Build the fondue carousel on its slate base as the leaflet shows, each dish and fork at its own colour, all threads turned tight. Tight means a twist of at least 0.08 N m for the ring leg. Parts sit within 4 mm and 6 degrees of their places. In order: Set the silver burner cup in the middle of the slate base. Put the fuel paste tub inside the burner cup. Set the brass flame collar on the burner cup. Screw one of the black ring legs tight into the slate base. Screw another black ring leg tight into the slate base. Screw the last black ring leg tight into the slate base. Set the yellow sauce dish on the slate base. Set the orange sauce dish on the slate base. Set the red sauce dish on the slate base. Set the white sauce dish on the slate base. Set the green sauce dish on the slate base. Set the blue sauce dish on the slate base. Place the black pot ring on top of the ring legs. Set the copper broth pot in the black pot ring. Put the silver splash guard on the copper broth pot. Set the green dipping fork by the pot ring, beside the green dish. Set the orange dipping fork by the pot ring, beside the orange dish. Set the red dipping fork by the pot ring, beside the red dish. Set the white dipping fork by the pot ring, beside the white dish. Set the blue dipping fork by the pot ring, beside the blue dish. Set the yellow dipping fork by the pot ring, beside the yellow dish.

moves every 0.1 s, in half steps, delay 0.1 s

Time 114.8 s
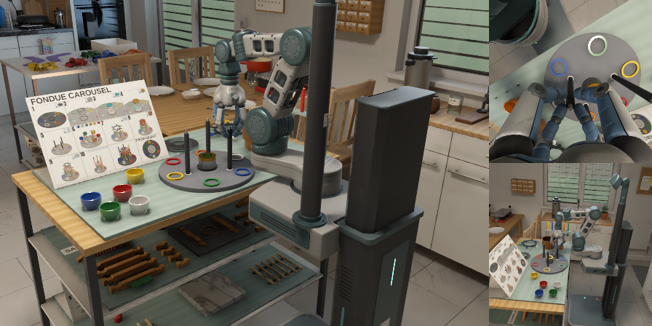C523 R488626620500600500411500545025t500478657i521500657m500522657r478500657e539548570

R500500500500376500500
R500498500500376500500
R501498502500376500500
R500500500500376500500
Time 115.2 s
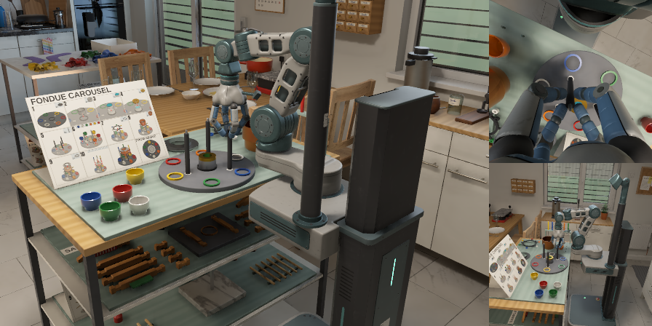C523 R488626620500600500409500458025t500478657i521500657m500522657r478500657e546549578

R500500500500374500500t500505500i495500500m500496500r504500500
R500500500500374500500
R500500500500402500500t500505500i495500500m500496500
R500500500500450500500t500505500i495500500m500496500r504500500
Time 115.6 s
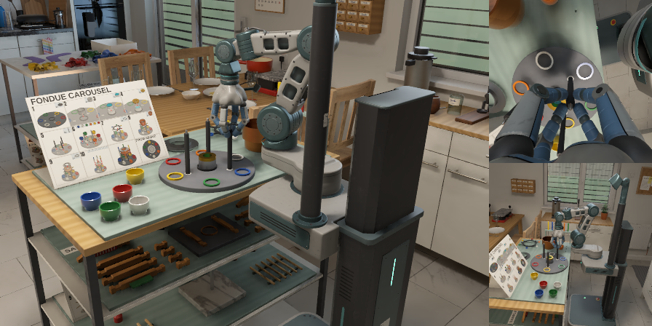C523 R488626620500600500476500403019t500482657i519500658m500520657r481500657e551548586

Rt500505500i495500500m500496500r504500500
Rt500499500i499500500m500496501
Rt500502499i497500499m500499500r501500500
R500502500500508500500t500509495i487500493m500488494r511500494e496502491
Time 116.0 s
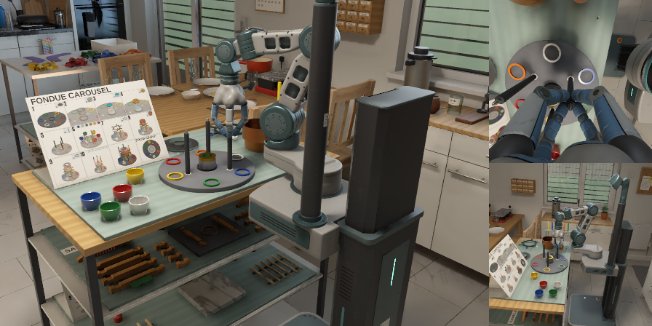C523 R488626620500600500498500400013t500484658i516500658m500517658r483500658e552547588

R500502500500550500500t500517491i477500486m500479486r521500487e489502478
R500500500500596500500t500515492i478500487m500480487r520500488
R500498500500620500500t500515492i478500487m500479487r520500488
R500498500500624500500t500517490i475500484m500477485r523500486
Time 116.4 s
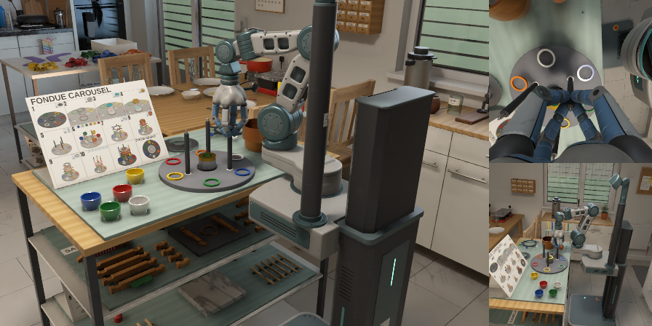C523 R488626620500600500465500406010t500486657i514500657m500515657r485500656e550548584

R500498500500626500500t500518489i473500482m500474483r525500484
R500498500500626500500t500519489i471500481m500473482r526500483
R498498501500626500500i472500481e466500459
R498498501500626500500
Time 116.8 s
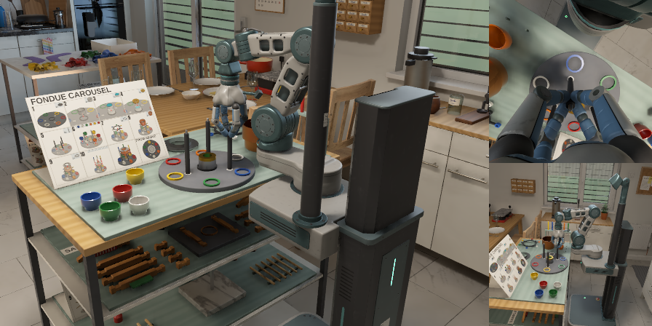C523 R488626620500600500405500469010t500486657i514500657m500515657r485500656e545548577

R500498500500626500500
R500498500500624500500
R500498500500624500500
R500498500500624500500
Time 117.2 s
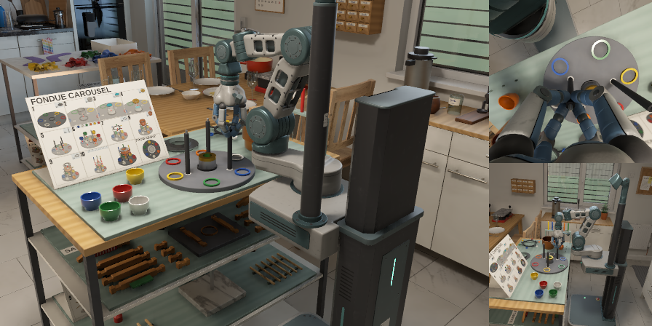C523 R488626620500600500416500555010t500486657i514500657m500515657r485500656e538548569

R500498500500626500500
R501498502500626500500
R501496502500624500500
R500496500500624500500
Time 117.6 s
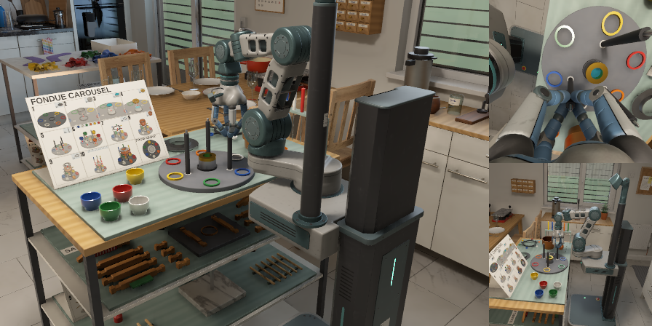C523 R488626620500600500491500600010t500486657i514500657m500515657r485500656e531547564

R500498500500626500500
R500496500500626500500
R500496500500624500500
R502496499500624500500t500514492i478500487m500479487r520500488
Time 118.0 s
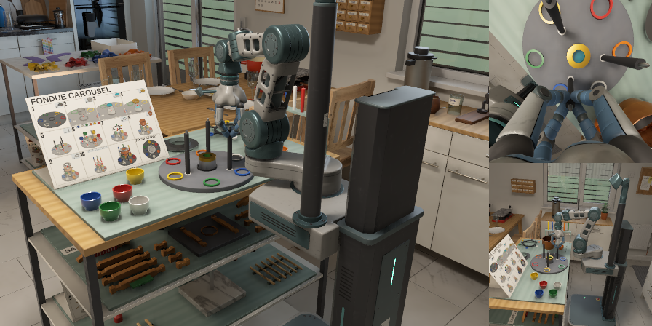C523 R488626620500600499572501569010t500486657i514500657m500515657r485500656e525546560

R502496499500626500500t500505497i492500496m500493496r507500496
R500496500500618500500t500499500i501500500m500501500r499500500
R500496500500576500500t500497500i503500500m500503500r497500500
Rt500496500i505500500m500505500r495500500
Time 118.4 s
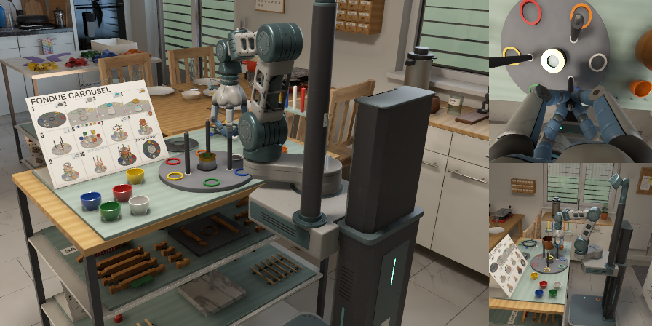C523 R488626620499600500599501489012t500485657i515500657m500516657r484500657e521545558

hold
R502500499499500498500t500497500i504500500m500502500r498500500
Rt500498500m500501500
Rt500498500m500501500r499500500
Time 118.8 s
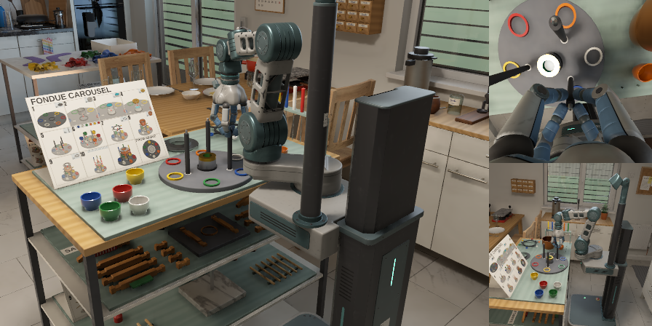C523 R488626620500600500597500476020t500481657i520500657m500520657r480500657e520545558

Rr499500501
R500500500500474500500
R500500500500428500500
R500500500500392500500
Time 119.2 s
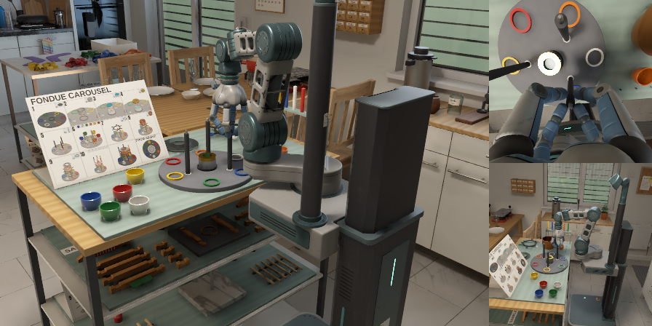C523 R488626620500600499599500489023t500479657i521500658m500521657r479500657e521545558

R500500500501378502500
R500500500501378502500
R500500500500378500500
R500500500499378498500
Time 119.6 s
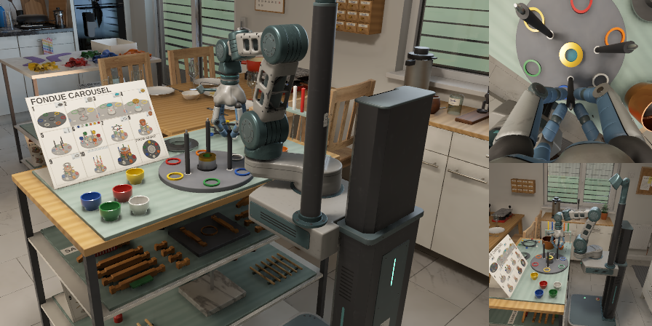C523 R488626620500600500574500567023t500479657i521500658m500521657r479500658e524546559

R501500502500378500500
R501500502500378500500
R500500500500378500500
R500500500500380500500
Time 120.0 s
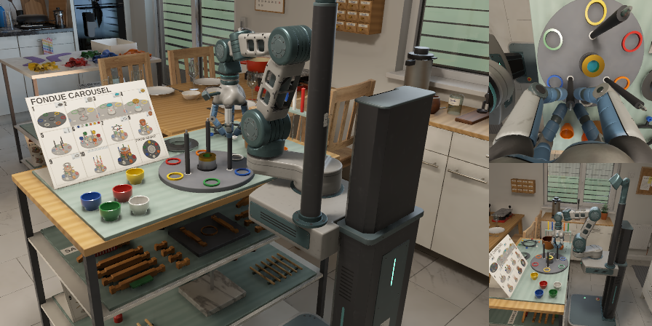C523 R488626620500600500495500600023t500479657i521500658m500521657r479500658e530547563

R500500500500380500500
R500500500499378498500
R500500500499378498500
R500500500500378500500
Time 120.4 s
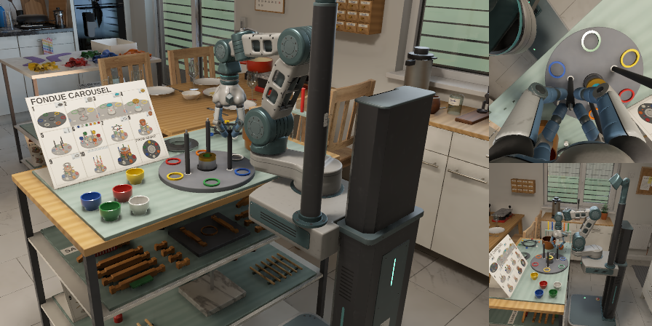C523 R488626620501600500421500561023t500479657i521500658m500521657r479500658e536548568

R500500500498378501500
R500500500500378500500
R501500502500378500500
R500500500500380500500
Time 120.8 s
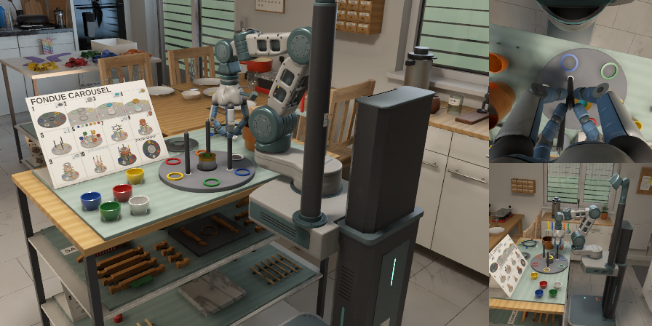C523 R488626620500600501402500478023t500479657i521500658m500521657r479500658e543548575

R500500500500380500500
R500500500500378500500t500504501i495500500m500496501r505500500e522498532
R500500500500378500500
R500500500500404500500t500504500i495500500m500495500r506500500
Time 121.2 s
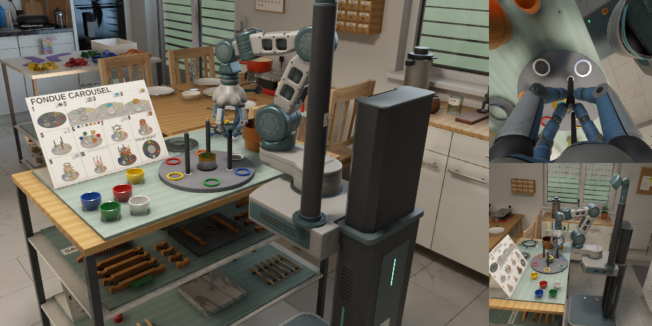C523 R488626620500600500454500411020t500481658i519500658m500520658r480500658e549548582

R500500500500450500500t500506500i495500500m500494500r506500500
Rt500506500i495500500m500494500r506500500
Rt500501499i498500499m500498499r502500499
Rt500507495i487500493m500488493r513500493
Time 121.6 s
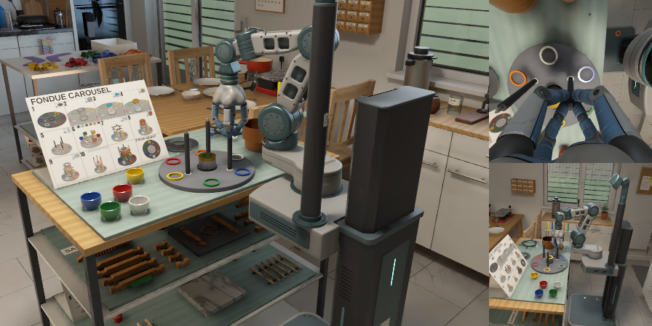C523 R488626620500600500485500401012t500485659i516500659m500516659r484500659e551548586

R500500500500510500500t500515490i477500485m500477485r523500485
R500500500500550500500t500520488i470500480m500471480r530500479
R500498500500594500500m500472481r529500480
R500498500500616500500t500518489i472500481
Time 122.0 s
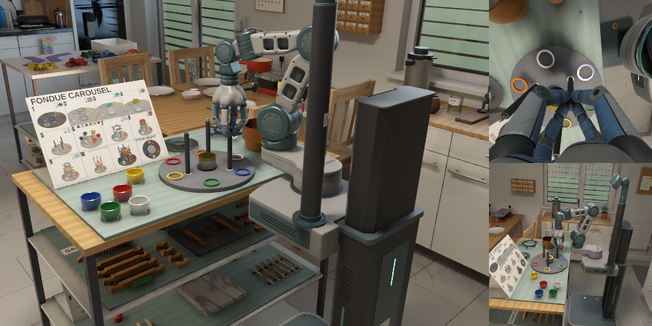C523 R488626620500600500463500407010t500486657i514500657m500514657r486500657e550548585

R500498500500620500500
R500498500500622500500
R500498500500622500500e468502458
R500496500500622500500
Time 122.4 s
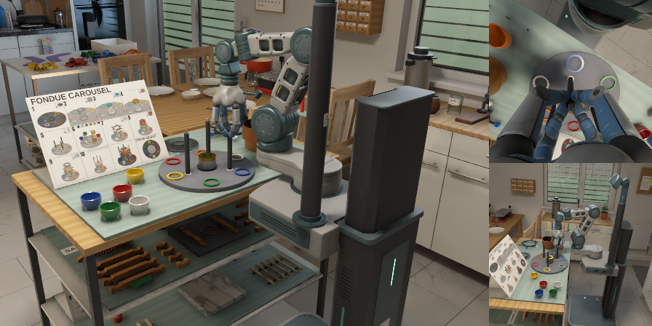C523 R488626620500600500405500468010t500486656i514500657m500514657r486500657e545548578

R500496500500622500500
R500498500500622500500
R500496500500622500500
R500496500500622500500
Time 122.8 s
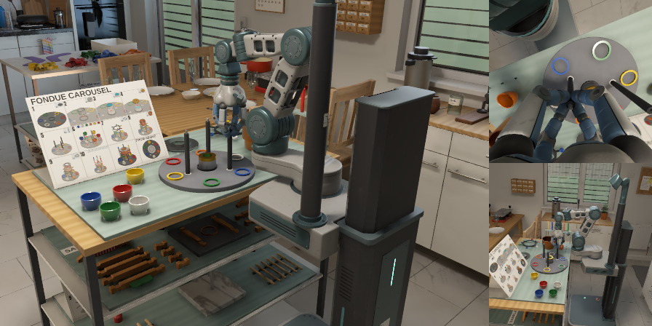C523 R488626620500600500415500552010t500486656i514500657m500514657r486500657e539548570

R500496500500622500500
R500496500500622500500
R500496500500622500500
R500496500500622500500
